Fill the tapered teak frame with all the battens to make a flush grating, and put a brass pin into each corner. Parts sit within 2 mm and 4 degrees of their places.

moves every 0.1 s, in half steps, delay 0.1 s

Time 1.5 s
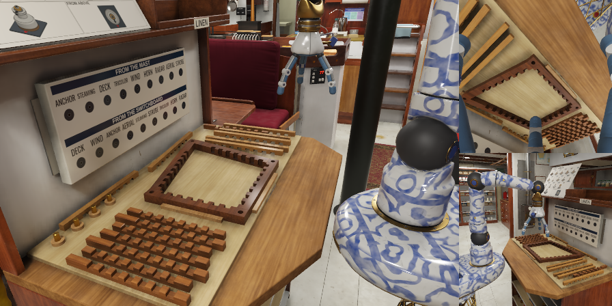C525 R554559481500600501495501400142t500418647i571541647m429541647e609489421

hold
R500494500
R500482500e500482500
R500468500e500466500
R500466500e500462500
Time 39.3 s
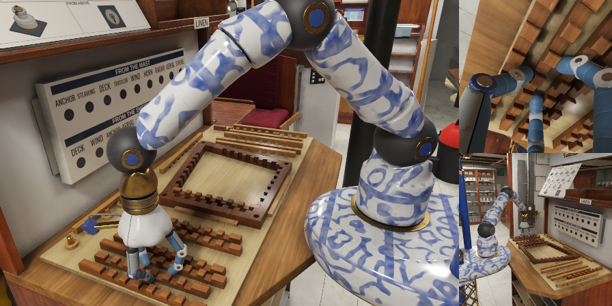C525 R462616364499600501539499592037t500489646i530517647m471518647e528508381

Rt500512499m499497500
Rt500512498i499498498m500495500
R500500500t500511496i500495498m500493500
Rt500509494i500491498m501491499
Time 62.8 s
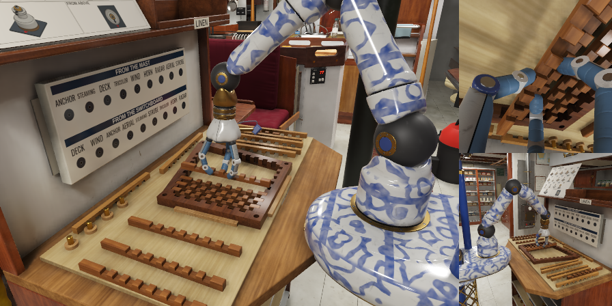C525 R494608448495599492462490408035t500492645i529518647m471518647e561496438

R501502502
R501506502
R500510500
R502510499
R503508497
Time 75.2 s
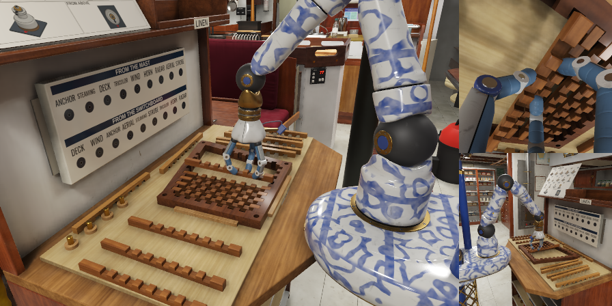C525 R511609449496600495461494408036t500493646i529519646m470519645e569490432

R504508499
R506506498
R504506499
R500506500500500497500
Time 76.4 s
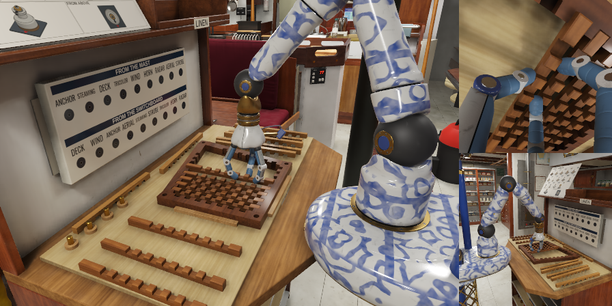C525 R512613448499600495461495408037t500491646i530518646m470518645e567492434

R500500500t500492499i501500500m501500500
Rt500500501m500500501
Rt500503502i501500501
Ri501500501
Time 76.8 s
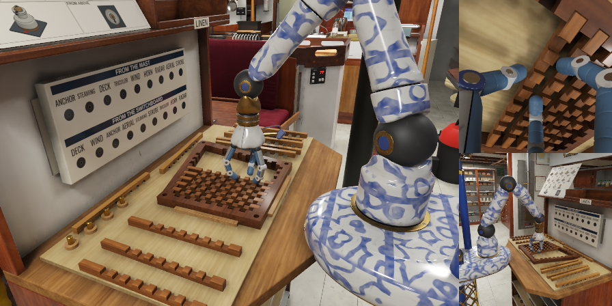C525 R511613448499600495461495408044t500480645i530518646m470518645e567492434

Rt500503501
hold
Rm500500501
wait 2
R498488494
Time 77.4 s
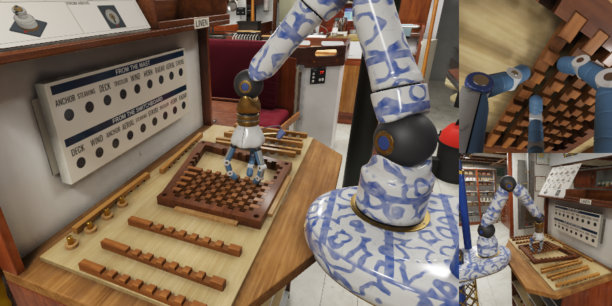C525 R511613448499600495461495408042t500485647i531518647m469518647e567492434

R491476484
R475472458
R457476431e485494476
R446482412502500499500e473498478
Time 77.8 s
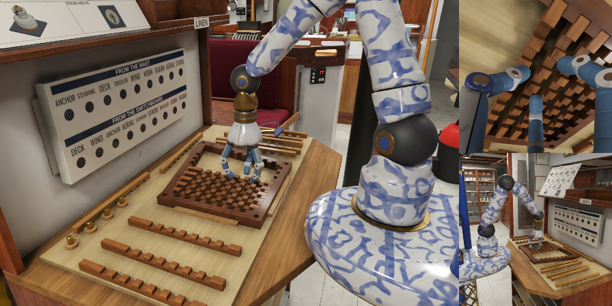C525 R508608442499600495461495408042t500485647i531518647m469518647e567490431

R444486406503500500500
R441490403
R443492404
R443494404500500500500
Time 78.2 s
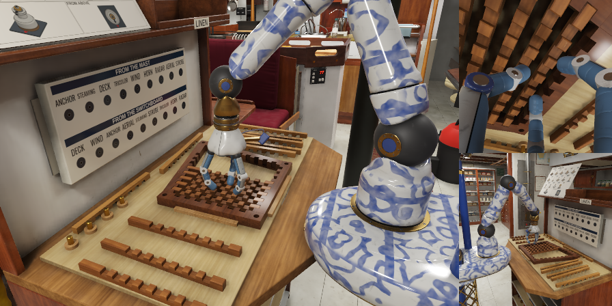C525 R496606423499600497461497408042t500485647i531518647m469518647e561490426

R444496406
R443496404501500502500
R443496404
R443496404500500500500
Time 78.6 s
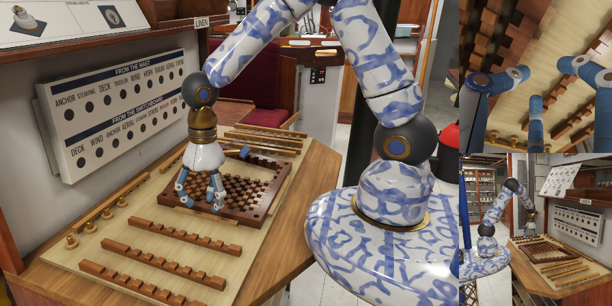C525 R484605403500600498461498408042t500485647i531518647m469518647e550493421

R444498406500500500500
R443500404
R443500404501500502500
R443502404
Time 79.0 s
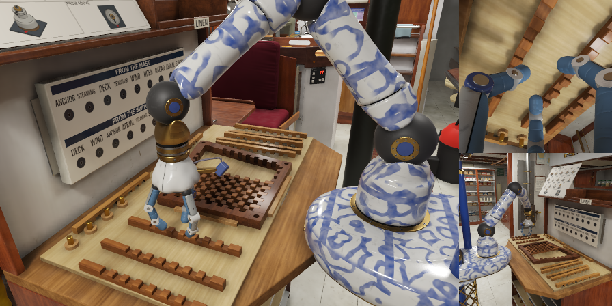C525 R472605383500600499461499408042t500485647i531518647m469518647e537499415

R444504406501500502500
R444508409
R447514416
R465520443
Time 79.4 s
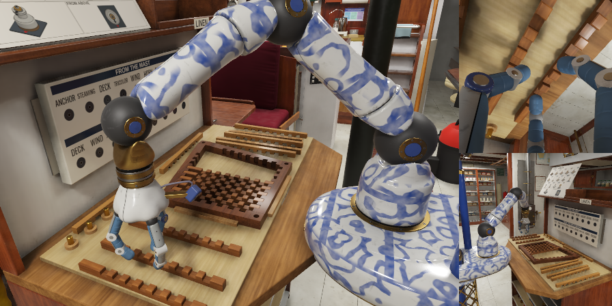C525 R460606364500600500461500408042t500485647i531518647m469518647e525508404

R484524472
R495516494
R499506498500500500500
hold
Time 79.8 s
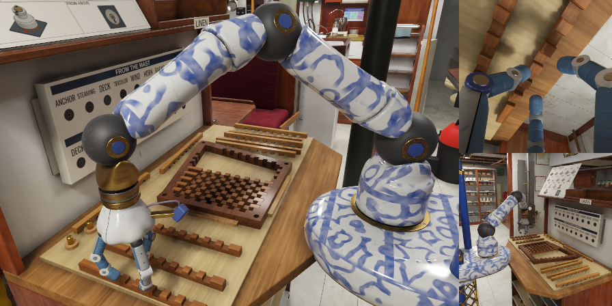C525 R456610358500600500461500408042t500485647i531518647m469518647e520514399

R500500500
R498502501
R498508501
R501516502
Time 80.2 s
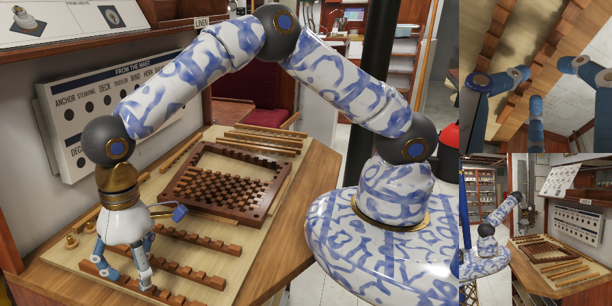C525 R456610358500600500461500408042t500485647i531518647m469518647e519515398

R501520502
R501520502e492510506
R500520500
R500518500
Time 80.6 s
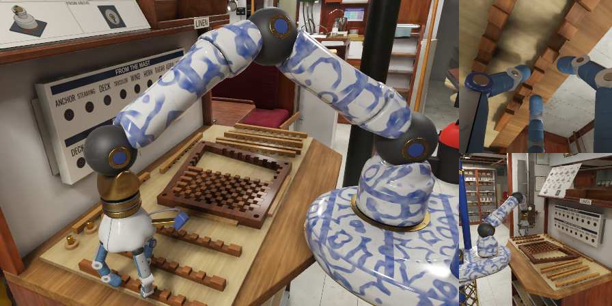C525 R456615358500600500461500408042t500485647i531518647m469518647e518516399

R502512499
hold
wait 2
Rt500507500i499499500m501499500
hold
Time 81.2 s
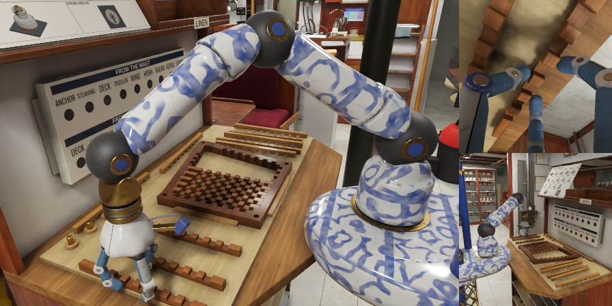C525 R457617358500600500461500408042t500485647i531518647m469518647e517518399

hold
Rt500505499i499499500m501499500
Rt500507498i498498499m501498499
Rt500509497i497497499m502496499
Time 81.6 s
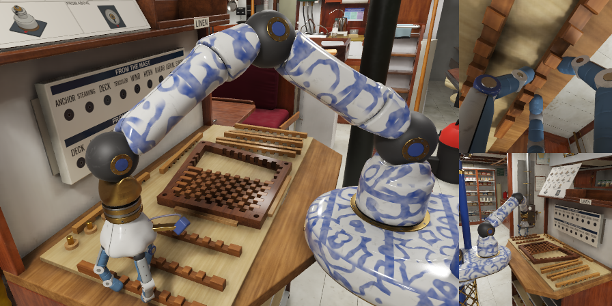C525 R457617358500600500461500408038t500490647i530518647m470518647e517518399

Rt500510496i496496499m502495499
Ri496494499m503493499
Rt500509495i496492499m503492499
hold
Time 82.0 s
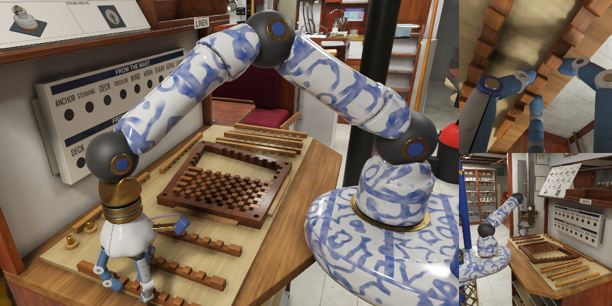C525 R457617358500600500461500408036t500492647i529519647m470518647e517518399

hold
R500482500
R501466504
R512456529
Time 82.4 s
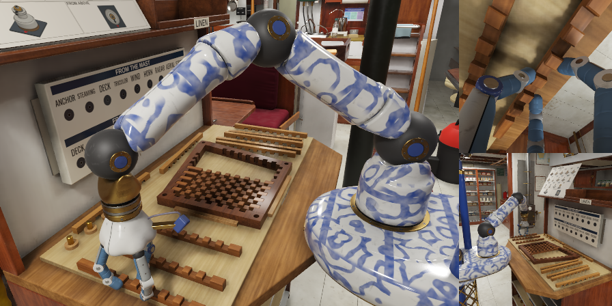C525 R456614358500600500461500408036t500492647i529518647m470518647e518517399

R525460560
R535468585
R540482594501500502500
R542490599
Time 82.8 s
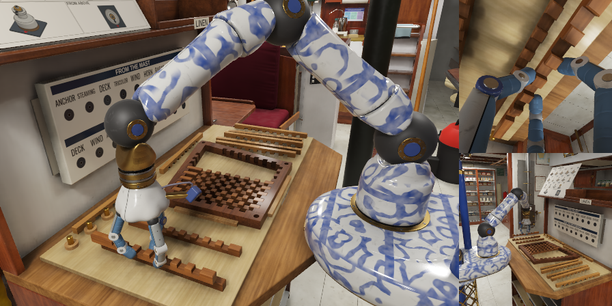C525 R462607371500600500461500408036t500492647i529518647m470518647e525509406

R543492603
R543492603
R541494601
R543494600502500499500
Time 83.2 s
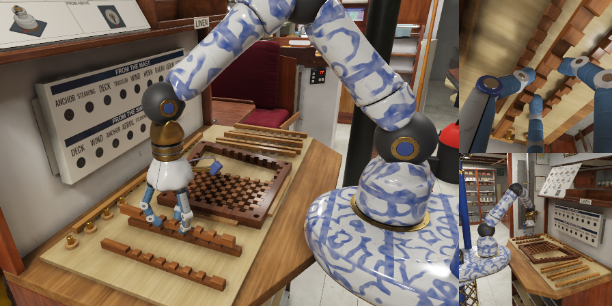C525 R471606392499600500461500408036t500492647i529518647m470518647e536501416

R543496600
R541496601
R541496601502498499500
R541498601e544490533
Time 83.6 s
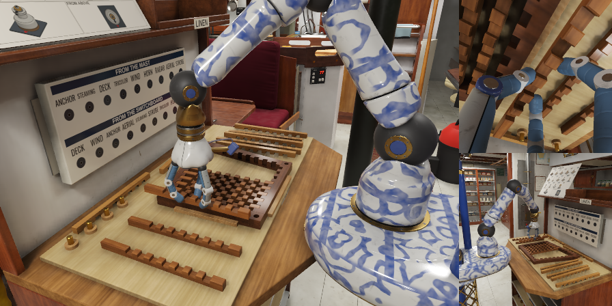C525 R480605413499600500461500408036t500492647i529518647m470518647e546496423

R541498601e543492532
R541500601e540494529
R543500600503500500500e537494529
R541500601e535498528
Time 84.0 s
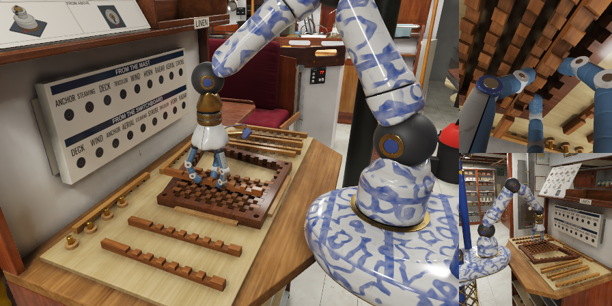C525 R489605434499600501462500408036t500492647i529518647m470518647e555494429

R541502601
R540506597
R537510590
R525514563501500502500
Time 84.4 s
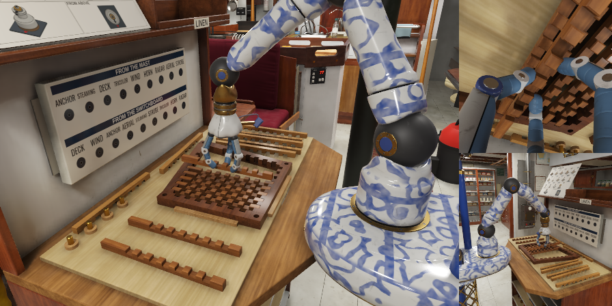C525 R497605455499600501462501408036t500492647i529518647m470518647e562494436

R514518535
R506512513
R503504503
hold
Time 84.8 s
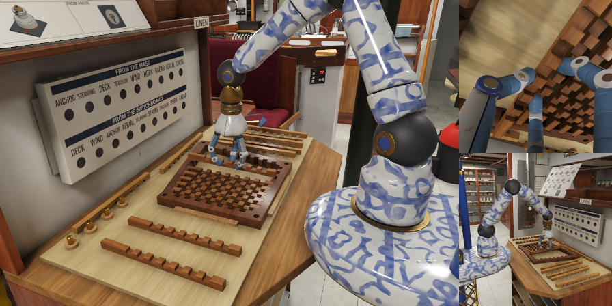C525 R500608462498600502462501408036t500492647i529518647m470518647e563496440

hold
R499502498
R500504497499500498500
R500508497
R500510500
